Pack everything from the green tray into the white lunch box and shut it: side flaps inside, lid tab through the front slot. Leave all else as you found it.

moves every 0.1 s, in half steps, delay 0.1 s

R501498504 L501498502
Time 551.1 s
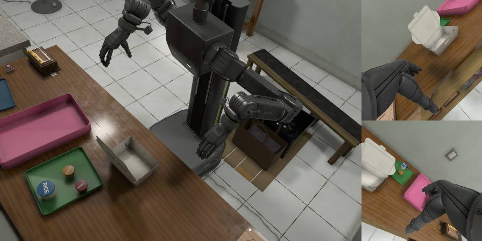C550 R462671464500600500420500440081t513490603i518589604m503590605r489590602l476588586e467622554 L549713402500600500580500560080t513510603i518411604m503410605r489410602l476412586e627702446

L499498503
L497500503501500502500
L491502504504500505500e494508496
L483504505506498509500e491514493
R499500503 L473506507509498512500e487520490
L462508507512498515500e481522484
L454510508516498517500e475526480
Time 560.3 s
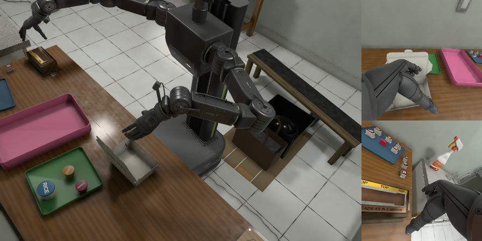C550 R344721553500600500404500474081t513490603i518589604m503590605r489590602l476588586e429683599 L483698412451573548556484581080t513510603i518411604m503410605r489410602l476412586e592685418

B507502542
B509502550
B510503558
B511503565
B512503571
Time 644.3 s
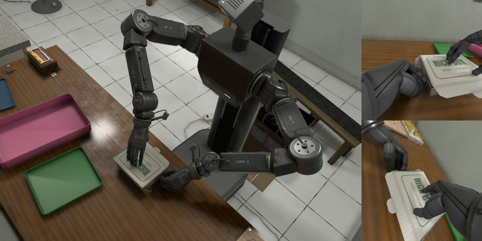C550 R488730404500600502481502402054t513524605i518585606m503597605r489596601l475591584e477653492 L510739385442571541558500581003t512467602i518451605m503450605r489451602l476448592e616678374

Lt501498500i500501499
Lt501497499i500502499m500501499
Rm501500500 Lt502496499i500502499
Rm501500499 Lt502495499
Li500502500m500501500
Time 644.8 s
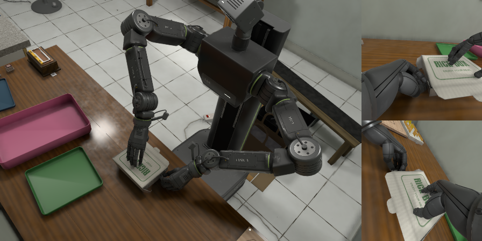C550 R488730404500600502481502402054t513524605i518585606m503597604r489596601l475591584e477653492 L510739385441571539556500583000t512463602i518453604m503451604r489451602l476448592e616679374

R501500503500500500500i501502499
hold
Lt501497499i500502499m500501500r500505500l500505500
hold
Lm500501500
Lt501500500l501502500
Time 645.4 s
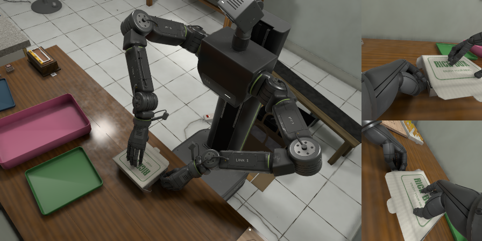C550 R488730404500600503481503402054t513524605i518584606m504597604r489596601l475591584e477653492 L510739385441571539556500583000t512462602i518453604m503452604r489455602l476453592e616679374

Lt501504502i500499501m500499501
hold
Lt500508503i500498501r500495500l500495500e503508499
Lt500509502m500499500
Lt501509502
Lt501507501
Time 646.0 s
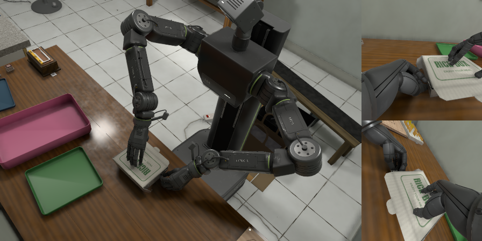C550 R488730404500600503481503402054t513523605i518584606m504597604r489596601l475591584e477653492 L510739385441571539556500583005t511469604i518451605m503451605r489451602l477450592e617680374

Lt502505501
Ri500503499m500500501 L501498503t502505500i500498500m500498500r500498500l500498500
L504498496t502510500i500492500m500492500r500492500l500492500
Ri499503499e493512501 L506496487t502517499i500487500m500487500r501491500l499488500
L505494467500502500500t502515499r500491500l500490500
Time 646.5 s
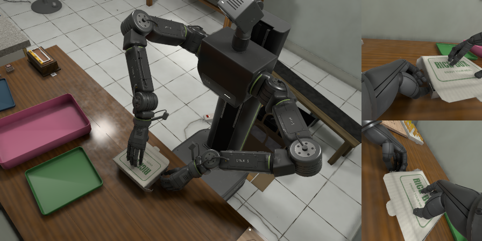C550 R488730404500600502481502402054t513524605i518583606m504597604r489596601l475591584e477653492 L510739384441571539556500583020t513479605i518446605m503446605r489446602l477444592e618680374

L500494446500506500500t500504500r500493500l500494500
Rm499499499 L489496432500508500500t499497500
L477498429500508500500
L464498433
L454496444
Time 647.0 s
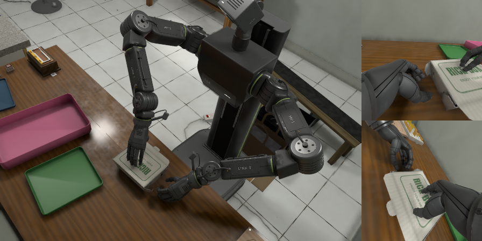C550 R488730404500600503481502402053t513524605i517584606m503596604r489596601l475591584e477654493 L508739372443570542560500580035t513485604i518438605m503438605r489437602l476436592e613675374

L453498468
L457500492
L470504512
L484502523
L497502525500496500500
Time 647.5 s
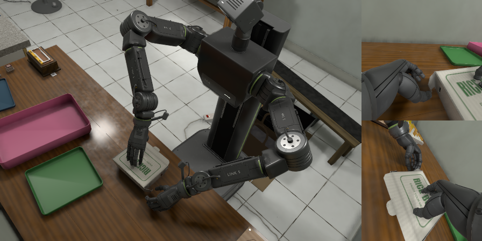C550 R488730404500600503481503402053t513524605i517584606m503596603r489596601l475591584e477654493 L500739367443571543560500580034t513485604i518438605m503437605r489437602l476436592e605674375

L505500527
L507502521500496500500
L507500517500496500500
hold
hold
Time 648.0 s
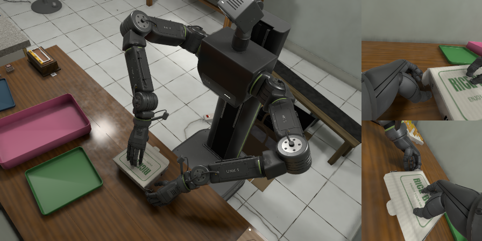C550 R488730404500600503481503402053t513524605i517584606m503596603r489596601l475591584e477654493 L500739371442571541557500582034t513485604i518438605m503437605r489437602l476436592e607677374

hold
hold
L500500504500494500500t500495500i500505500m500504500r500505500l501505500e496502500
L499500506500490500500
L499500506498486499500t500495500i500505500m500504500r500505500l500505500
L499498506499484502500t500496500i500505500m500504500r500505500l500504500
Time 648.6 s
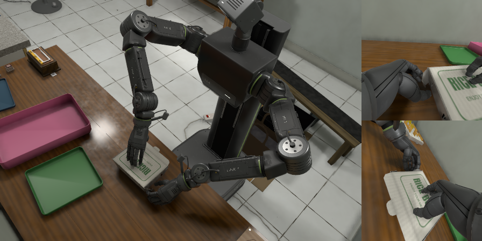C550 R488730404500600503481503402053t513524605i517584606m503596603r489596601l475591584e477654493 L500740372441571539554499584027t513480604i518441605m503441605r489441602l477440592e607678374

L499498506499484502500t500497500m500504500l500503500
L502500505500484500500t500497500i500501500
L502498505500484500500i500502499m500499500r500504500l500504500
L500498504500484500500t500492498i499506498m500501499r500500501l500501500
L500498504t501489497i499508498m500503499r500499500
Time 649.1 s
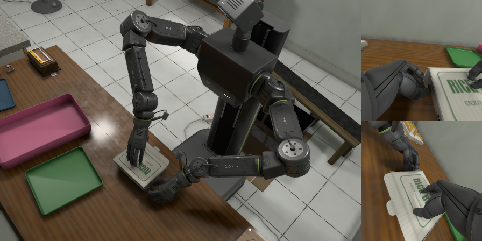C550 R488730404500600503481503402053t513524605i517584606m503596603r489596601l475591584e477654493 L500740372436571531544500590019t513476604i518445605m503444605r489447602l477445592e608681374

Lr500503500l500504500
Lr500505500
Lt499508502i501495501m500499501r500499500l500498500
Lt499509503i501494502
hold
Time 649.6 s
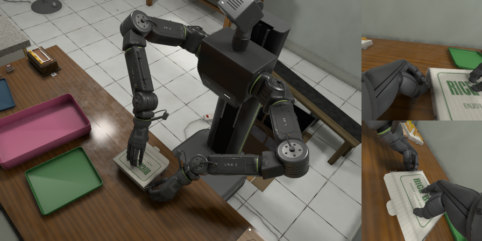C550 R488730404500600503481503402053t513524605i517584606m503596603r489596601l475591584e477654493 L500740373435570529541500591010t513470603i518448604m503447605r489448602l477446592e608682374

Li500499501
hold
Lt500499500i500502499r500501500l500501500
Lt500495500i500505499m500504500r500505500l500505500
Li500505500
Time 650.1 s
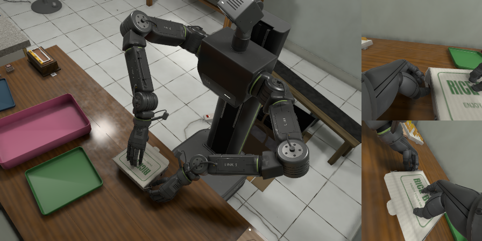C550 R488730404500600503481503402053t513524605i517584606m503596603r489596601l475591584e477654493 L500740373435570529541500591016t513475605i518447605m503446605r489446602l477444592e608682374

Lt500498499i500501500m500499500r500504500l500505500
Lt500495498i500502499m500499500
L499498502500498500500t501491497i499504498m500500499
L499498502500494500500t501489497i499507498m500504499r500499500l500499500
L498498504500492500500r500503500l500502500
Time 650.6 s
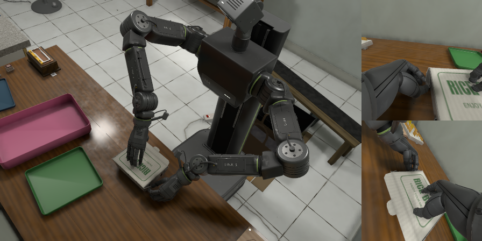C550 R488730404500600503481503402053t513524605i517584606m503596603r489596601l475591584e477654493 L500740372435570529540500592004t513466602i517451605m503448604r489451602l476450592e608682374

L496498503500490500500t500497499i500503499m500502500
L496498503498490499500t500501501i500501500l500503500
L496498503498490499500t500503501m500499501r500502500
L496498503500490500500t500502501
L496498503500490500500l501501500
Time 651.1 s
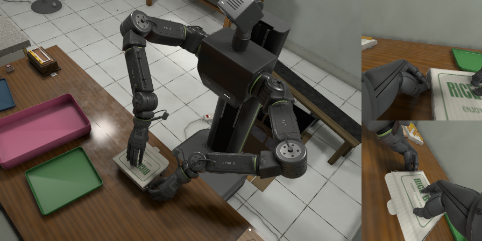C550 R488730404500600503481503402053t513525605i517585606m503596603r489596601l475591584e477654493 L499739372433571524533500594001t513465603i517452605m503451605r489454603l476453592e606683374

hold
Lm500501500r500501500
L499500502500498500500l500501500
hold
hold
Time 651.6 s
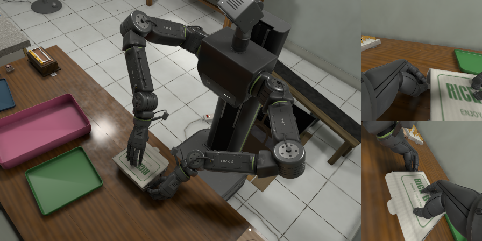C550 R488730404500600503481503402053t513525605i517585606m503596603r489596601l475591584e477654493 L499739372433571521530500595002t513466603i517453605m503451605r489456603l477454592e605683374

Lt500502501
Li501500501
Li501499501m500499500
Re493512501 Lt500503500i500498500m500498500r500497500l500497500
R501502503 Lt500505500i500496500m500497500r500493500l500495500
Lt500506500i500496500l501495500
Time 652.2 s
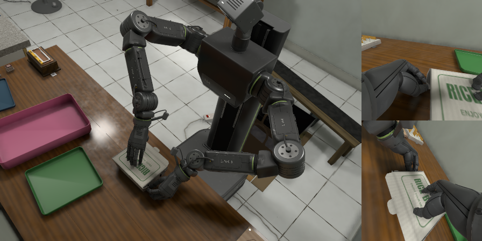C550 R488730404500600503481502402053t513525605i517585606m503596603r489596601l475591584e476655493 L499739372433571521530500596005t513469604i518451605m503450605r489454602l477453592e605683374

Lr500495500l500495500
Ri502502499m501500501 Ll500496500
Ri503502499 L501498503500502500500
Rm500501500e493514501 L499498502500506500500
Ri503502499m500501500 L499498502500510500500
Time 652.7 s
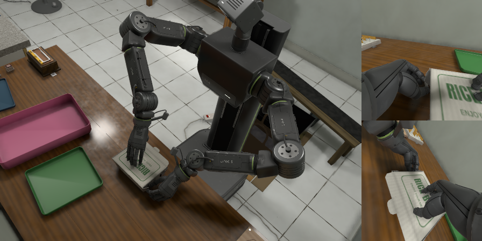C550 R488730404500600502481502402053t513525605i518584606m504596604r489596601l475591584e475655493 L499739372433571521530500595013t513474604i518448605m503448605r489448602l477446592e605683374

L499498502500512500500
Ri501502499 L499498502499512502500
L499498502499512502500
L499498502500510500500
hold
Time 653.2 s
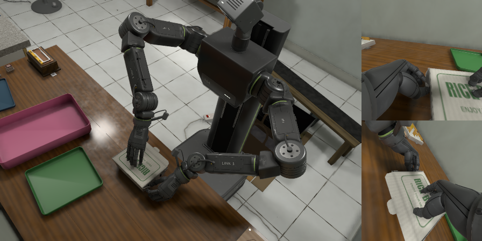C550 R488730404500600502481502402053t513525605i518583606m503597604r489596601l475591584e475656493 L499739372434570527538500592013t513474604i518448605m503448605r489448602l477446592e606683374

L499498502
hold
hold
L499498502500502500500
L497500501500504500500
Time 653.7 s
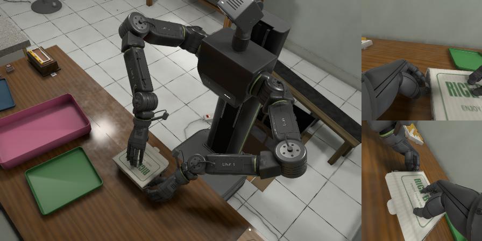C550 R488730404500600502481502402053t513525605i518583606m503597604r489596601l475591584e475656493 L499739372435571528540500592013t513474604i518448605m503448605r489448602l477446592e606682374

L496500500500506500500
Le493490501
L496498500500504500500
L496498498500504500500i500499501
L496498498500506500500i500498501
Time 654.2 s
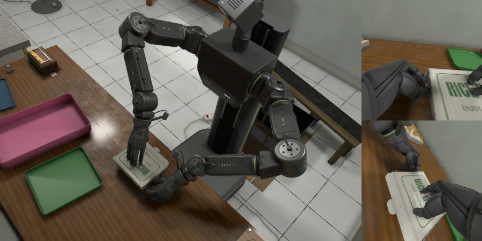C550 R488730404500600502481502402053t513524605i518583606m503597604r489596601l475591584e475656493 L498739372436571531543499590013t513474604i518449605m503448605r489448602l477446592e605681374

hold
L496500500498504499500
L496498500497504501500
hold
L499498502500502500500
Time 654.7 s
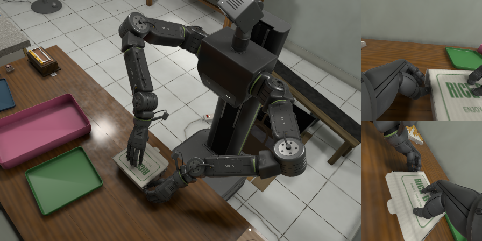C550 R488730404500600502481502402053t513524605i518583606m503597604r489596601l475591584e475656493 L497739372437571532546500589014t513474604i518448606m503448605r489448602l477446592e605680374

Lt500499501
hold
hold
Li500500499
hold
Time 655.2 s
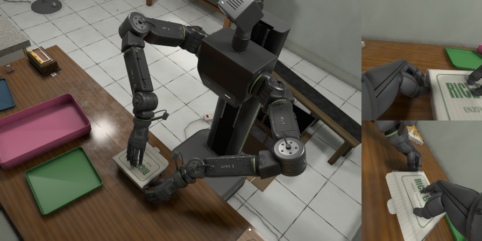C550 R488730404500600502481502402053t513524605i518583606m503597604r489596601l475591584e475656493 L497739372438571533546500589013t512473605i518447606m503448605r489448602l477446592e605680374

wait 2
Lt501500499
hold
L499500502
L499500502500502500500
Li500499500r500501500l500501500
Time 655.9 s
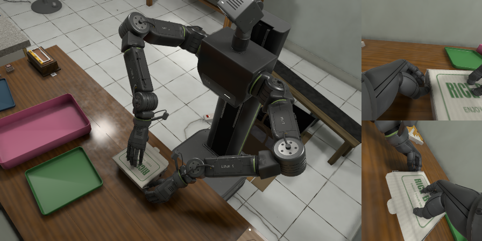C550 R488730404500600502481502402053t513524605i518584606m503597604r489596601l475591584e475656493 L497740372438571533547500588013t513473604i518447605m503448605r489448602l477446592e605680374

L499498502t501495499i500501500m500501500r500504500l500505500
L499498502500502500500
L498498504500504500500t500496499
L500498504500506500500i500502500r500502500
L504498506500506500500t500499500
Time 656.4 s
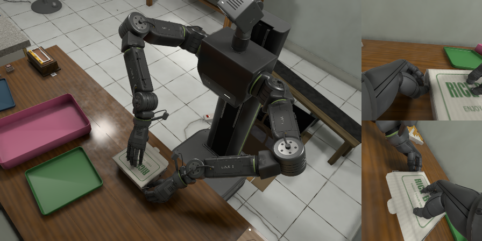C550 R488730404500600502481502402054t513524605i518584606m503597604r489596601l475591584e475656493 L497739372438571535549500587010t513471603i517447605m503449605r489452603l477451592e604680374

L505498507499508502500
L507500508499508502500t500498500i500502499
L505500507500510500500
L503500504500510500500t500499500i500503499r500495500l500495500
L499498502500508500500t500504501i500501500m500499500
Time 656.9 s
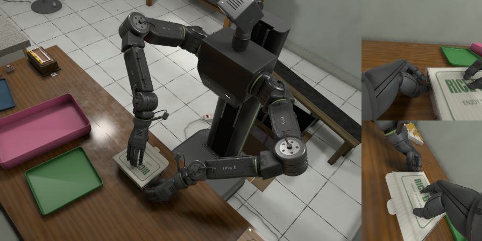C550 R488730404500600502481502402054t513524605i518584606m503597604r489596601l475591584e475656493 L498740373440571538554500584008t513469604i517447605m503449605r489452603l477450592e605679374

hold
Li500501500
hold
Li501501500
hold
L504498502
L509496500
L521496506i500502500
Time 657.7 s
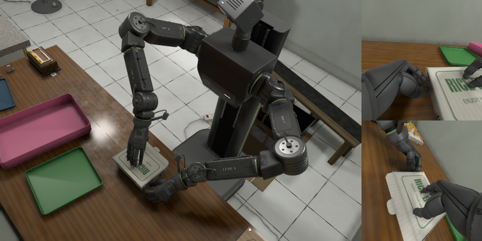C550 R488730404500600503481502402054t513524605i518584606m503597604r489596601l475591584e475656494 L498739373441570540556500583013t513473605i518447605m503448605r489448603l477446592e606678374

L536498518500496500500i500501500
L548498530500492500500
L553498542500490500500i500499500e549514500
L547496545500490500500
L530496544
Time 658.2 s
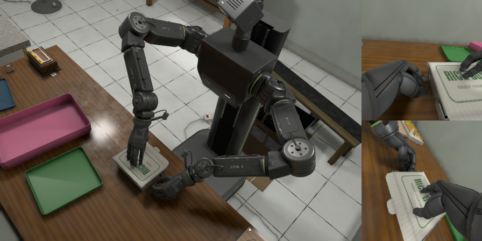C550 R488730404500600502481502402054t514524605i518584606m503597604r489596601l475591584e475656494 L506739377439571537552500585012t513473605i518448605m503448605r489448603l477446592e615681374

L514498536500496500500
L501498525
L495498515
hold
L495500506
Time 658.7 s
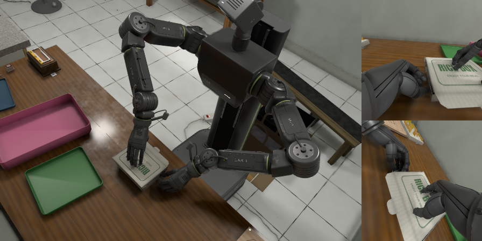C550 R488730404500600503481503402054t513524605i518584606m503597604r489596601l475591584e475656493 L508739383438570535550500587011t511472604i518448605m503448605r489448603l477446592e616682374

Lt502502500
Lt503502500
Lt504503501
hold
hold
L502498501t505510501i500494500m500494500r500493500l500494500
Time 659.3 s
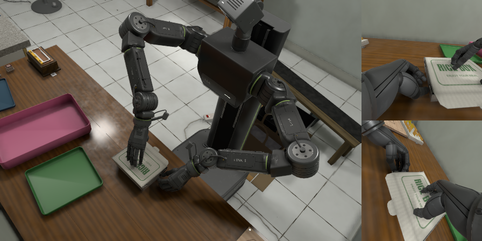C550 R488730404500600503481503402054t512523605i518584606m503597604r489596601l475591584e475656494 L508739383438571535550500587012t511473604i518448605m503448605r489448603l477446592e616682374

L504498497t505517500i500488500m500488500r500492500l500491500
L508496493t505524499i500484500m500484500r500488500l499486500
L512494488t505527498i500483500m500483500r500486500l499482499
L518486487t504527496i500485500m500484500r500482500l500484498
L520476483499502502500t503520496m500490500
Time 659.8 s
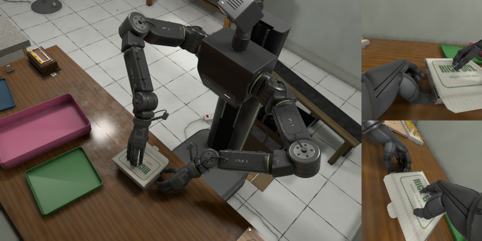C550 R488730404500600502481502402054t512524605i519583606m503597604r489596601l475591584e475656494 L510738382438570535550500587059t516500604i518428606m503429605r489432603l476426592e618681374

R501502503497500501500 L521456481497510514500t497500501r500492499
R500502504492500503500 L521436481495520529500t496490503
R500502504485500504500e487512513 L516428481489530535500t496488503l500499500
R502500505480500504500i498502499 L505430480484536532500
R502500505479500503500i499502499e476526526 L484442483480540523500
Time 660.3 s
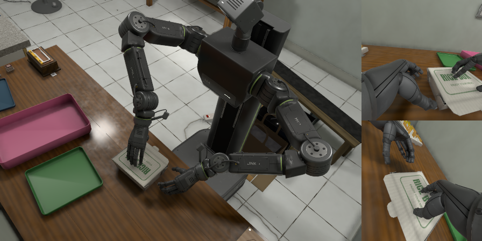C550 R488730404499600497481497402054t512524605i519584606m503597604r489596601l475591584e473657496 L513727378433562541559512580067t513502604i518422606m503422605r489421602l476421590e629681376

R499500506479500503500 L467456486477542515500
R499502506483500503500i500503499 L469474491480530508500
Ri500503499 L482486496489516504500
hold
hold
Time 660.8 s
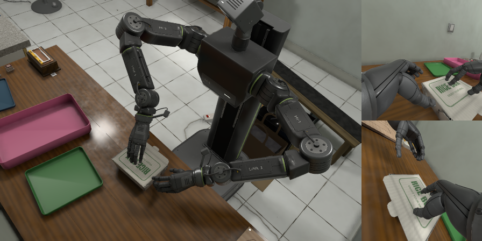C550 R488730405497599486481485403053t513524605i518583606m503597604r489596601l475591584e470661500 L509720375438562547574526562066t513500605i518422606m503422605r489421602l477421590e624677375

hold
R499500502
hold
hold
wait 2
R504502502493500501500 L482494500489514499500
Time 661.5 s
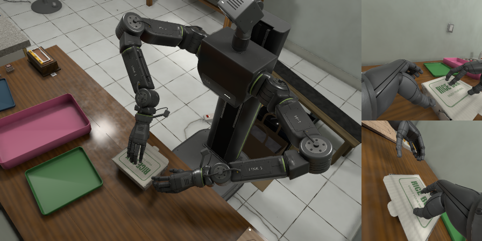C550 R488729405497599486481485403053t513524605i518583606m503597604r489596601l475591584e470661500 L509720375438562547574526562066t513500605i518422606m503422605r489421602l477421590e624677375

R504502502485500504500 L465490498479530496500
R504504502479500503500 L450488497472540493500
R500504504478500505500 L445488498469542487500
R500504504480500504500 L444488497468540484500
R500502504483500503500 L446486496467538481500e396450520
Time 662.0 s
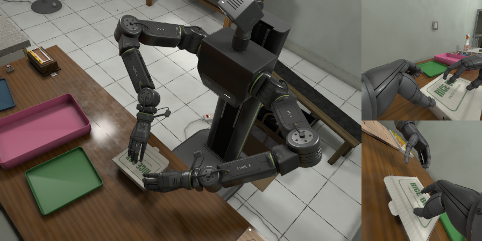C550 R488729405494596473482473406053t513525605i518583606m503597604r489596601l475591584e467667503 L500719374454574549588530536066t513500605i518422606m503422605r489421602l477421590e607666376

L447490498467536477500e399464524
L448496501467534472500e400478526
L449502508469532469500e400486531
L453508514470528465500e401492533
L459516520469526463500e404498537
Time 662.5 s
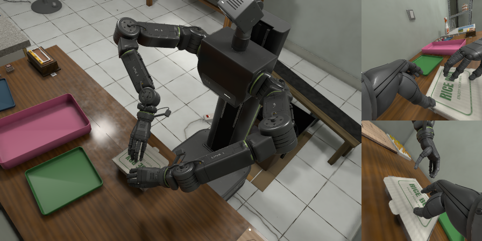C550 R488729405494595469482469407052t513525605i518584606m503597604r489596601l475591584e465669505 L490719374483591538599516506066t513500605i518422606m503422605r489421602l477421590e586661382

L462520523470524461500e406506541
L467524526471520459500e407512543
L469526527474516458500e408522546
Ri500502499 L475522523478512463500e423528542
L481520520481508471500e438528534
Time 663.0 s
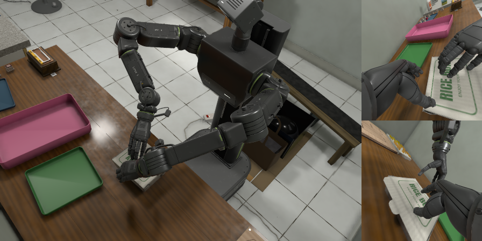C550 R488729405494595469482468407052t513526605i518584606m503597604r489596601l475591584e465670505 L483724379516597520599486491066t513500605i518422606m503422605r489421602l477421590e567663391

L489510513488504483500
hold
Ri500503499 L501500503
hold
L502500501500500500500
hold
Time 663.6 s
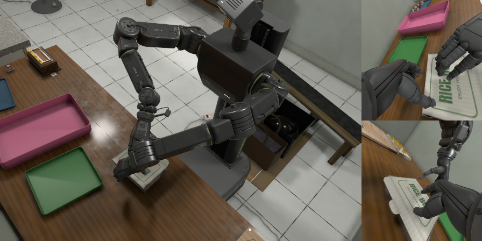C550 R488729405494595469482468407051t513526605i518583606m503597604r489596601l475591584e465670505 L482726380524596515597478490066t513500605i518422606m503422605r489421602l477421590e563665393

hold
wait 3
L504500500
hold
hold
hold
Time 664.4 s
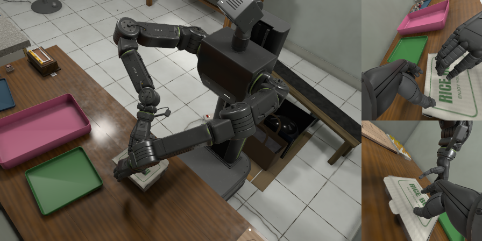C550 R488729405494595469482468407052t513526605i518583606m503597604r489596601l475591584e465670505 L482726380524596515597478490066t513500605i518422606m503422605r489421602l477421590e563665393

L502500501
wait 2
L503502499
L504504497500498500500
L507508495500494500500e504512491
L510512494500492500500e509514487
L511520496e508514488
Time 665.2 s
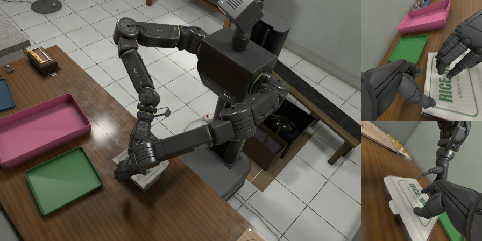C550 R488729405494595469482468407052t513526605i518584606m503597604r489596601l475591584e465670505 L483727379524596515597477492066t513500605i518422606m503422605r489421602l477421590e564666392

L511526501
L508528506
L507524508
L506518505
Ri500502499 L505512503
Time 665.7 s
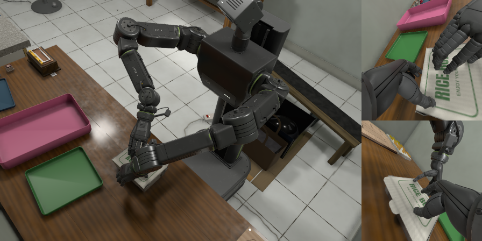C550 R488729405494595469482468407052t513526605i518584606m503597604r489596601l475591584e465670505 L484732380523596516597478493066t513500605i518422606m503422605r489421602l477421590e565667391

hold
hold
R504480502492500503500t499495500i500502499m500490501r500492502l501495503 L502504501
R509462504482502505500i500497499m500484501r500486502l501491505 L502504501501500503500
R529458514467506508500i500494499m500483501r500484501l501489506e485536526 L504504502
R551468523454508511500i500494499m500488500r500488500e483564521 L505504503500500504500t499498500
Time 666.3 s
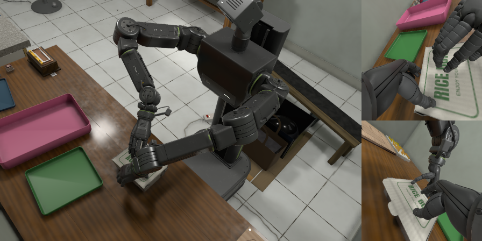C550 R489725405492593463482463409048t513522605i517580606m503585605r489585602l476584588e464672508 L484733380523596516597478493067t513501604i518422606m503422605r489421602l477421590e566667390

R569484527446508514500i500492499m500488500r500489500l501494503 L506504501500500504500
R573498527443508512500i500490500m500488500r500488500l500491502
R559516520448508510500i500489500m500488500r500488500l500489501 L503506499500500504500
R538532514459506506500i500488500m500488500r500488500l500489500 Lt499498500
R519530507475504505500t500502499i500499500m500500499r500495500e505562494 L502506501501500503500
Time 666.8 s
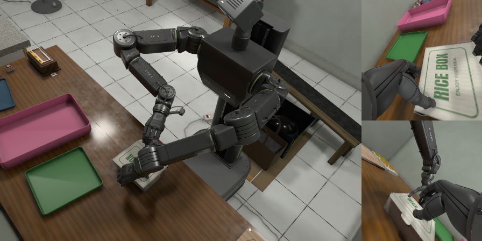C550 R501724409482573434482431430032t513521605i517565606m503566605r489566602l477569592e463692508 L484733380521596516598480494067t513501604i518422606m503422605r489421602l477421590e566667390

Rt501507498i500499499m500501499r500497500l500495500e505530494 L504506502t499497501
Rt500499500i500496500m500495500r500497500l500496500 Lt499496501
Rt500501500i500496500m500497501l500496500
Rt500504499i500495499m500498500l500497500 Lt499495501
Rt500498500i500498500m500498500
